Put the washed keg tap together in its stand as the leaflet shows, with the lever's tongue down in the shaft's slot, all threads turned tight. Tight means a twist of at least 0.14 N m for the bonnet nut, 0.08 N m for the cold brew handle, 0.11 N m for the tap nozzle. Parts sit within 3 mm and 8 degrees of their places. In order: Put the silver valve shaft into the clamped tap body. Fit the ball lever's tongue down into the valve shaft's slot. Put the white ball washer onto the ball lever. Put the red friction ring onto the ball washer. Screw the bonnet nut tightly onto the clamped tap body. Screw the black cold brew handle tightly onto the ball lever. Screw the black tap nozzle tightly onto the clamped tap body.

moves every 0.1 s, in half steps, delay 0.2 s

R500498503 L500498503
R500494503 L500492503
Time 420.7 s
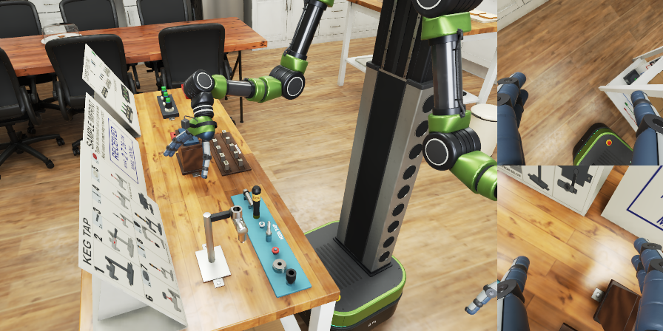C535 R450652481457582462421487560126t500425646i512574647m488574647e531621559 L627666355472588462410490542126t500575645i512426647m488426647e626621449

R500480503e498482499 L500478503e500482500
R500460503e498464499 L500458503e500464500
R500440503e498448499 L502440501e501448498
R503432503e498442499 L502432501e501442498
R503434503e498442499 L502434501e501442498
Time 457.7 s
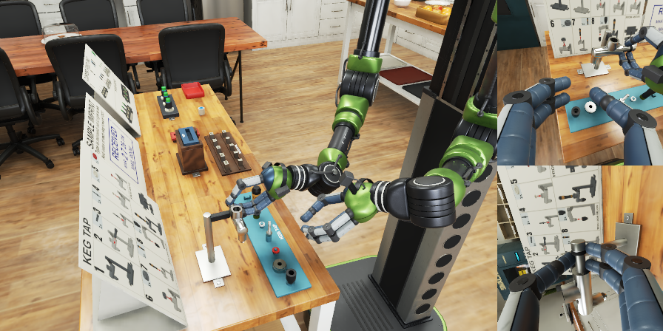C535 R488641420411539476537592512013t500485645i512516647m488514647e580605508 L528629390415553500500500600023t500521646i512480646m488480646e632606437

R499498506510494490500t500494500i500505500m500507500
R495496509517490482500
R494494511520486475500t500496501
R492494511525484470500
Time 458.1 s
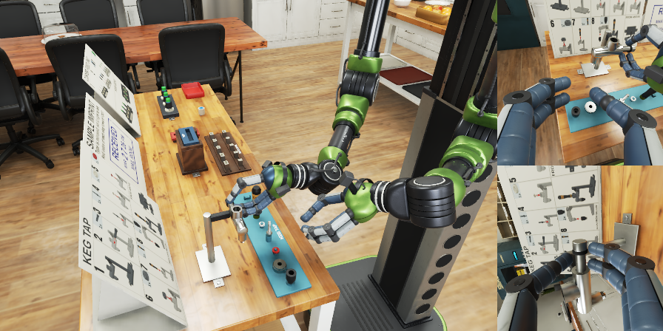C535 R488641420413542476540590515022t500480645i512520647m488519647e581606510 L528629390415553500500500600023t500521646i512480646m488480646e632606437

R493494512527482467500m500501500
R492492511527480467500
R492492511527480467500
R492490511526480469500
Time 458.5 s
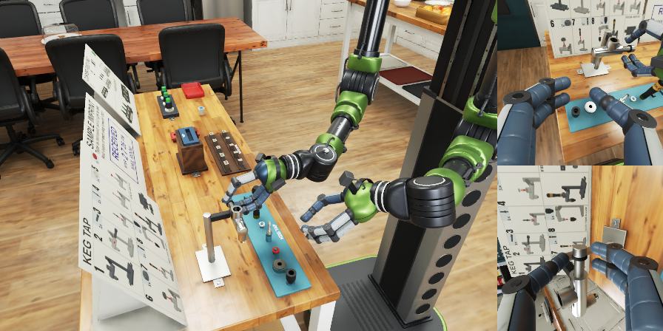C535 R487641422423559476552580530027t500477646i512522647m488522647e582607514 L528629390415553500500500600023t500521646i512480646m488480646e632607437

R491490509528480469500
R491490509528480470500
R492492507528478470500t500505500i500495500m500496500
R494494508524482472500t500506500i500494500m500495500
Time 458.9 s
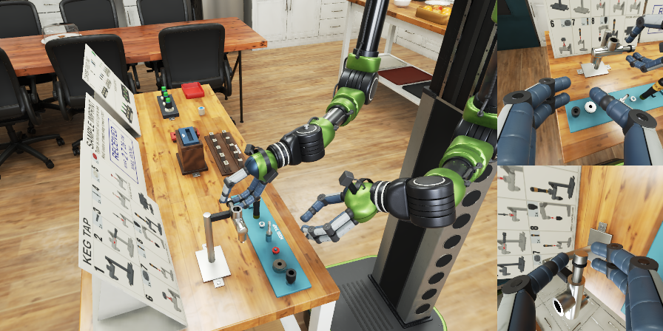C535 R485640424437575479561565546028t500477646i512522647m488522647e580606514 L528629390415553500500500600023t500521646i512480646m488480646e632607437

R495494504519484476500t500506500i500494500m500495500
Rt500506500i500494500m500495500
R501498503t500506500i500494500m500495500
Rt500506500i500494500m500495500
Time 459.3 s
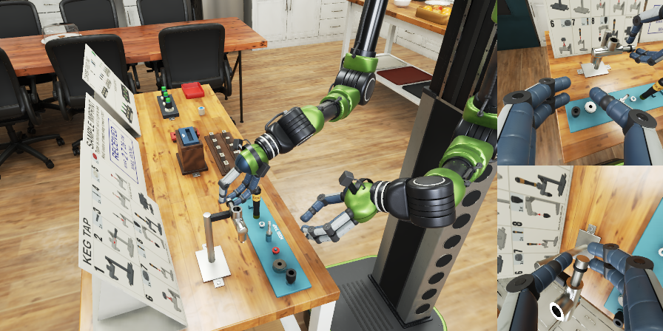C535 R484640424450585484564549559017t500483646i512516647m488517647e577605512 L528629390415553500500500600023t500521646i512480646m488480646e632606437

R503498504501498498500t500501499i500494499m500499499
Ri500494499m500500499
R501500503500500500500i500494500
R503500499497500505500t500502500i500500499m500498500
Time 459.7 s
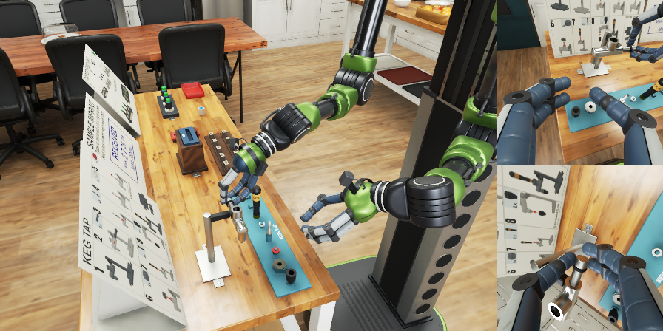C535 R484640425452586484564547561010t500486646i512510647m488516647e576605512 L528629390415553500500500600023t500521646i512480646m488480646e632606437

R505500498495500513500t500506498i500499499m500495499
R507500495492500523500t500510496i500496497m500492497
R511500492489502533500t500511495i500494497m500490496
R512502491486500538500t500509496i500495498m500489496
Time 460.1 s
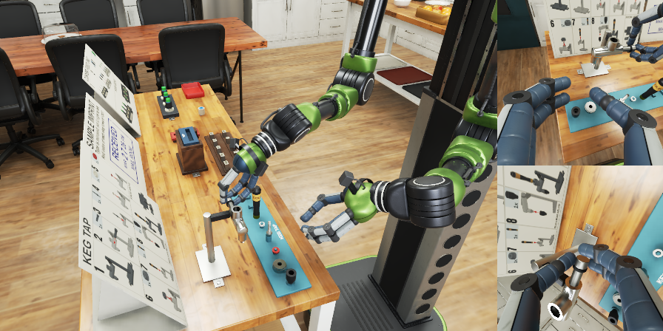C535 R484640424449585483563550560007t500487645i512507646m488516647e578606513 L528629390415553500500500600023t500521646i512480646m488480646e632606437

R513504489486500543500
R514504487486498543500
R515506485486498543500t500507497m500488496
R516506483484498542500
